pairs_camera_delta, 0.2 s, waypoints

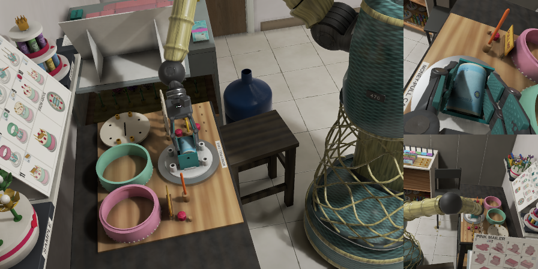R -49 29 1439, 20 98 -3, -98 20 -5, 49. Camera 1104, -11 -71 -69

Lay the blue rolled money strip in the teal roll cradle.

position x=-4 y=+2 z=-1 rotation rx=+0.4 ry=+0.5 rz=+0.1 grip=-5
